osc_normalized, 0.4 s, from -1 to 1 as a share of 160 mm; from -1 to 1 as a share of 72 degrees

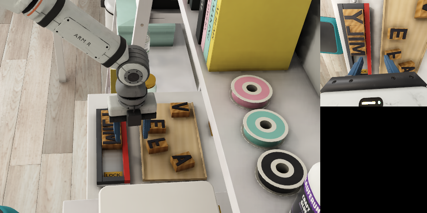R 631 61 65, 1 1 -100, 98 19 1, 59. Camera 654 -685 893, 4 72 -70, 100 0 6

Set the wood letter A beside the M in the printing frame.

[0.552, -0.187, -0.010, -0.003, -0.006, 0.115, -0.07]
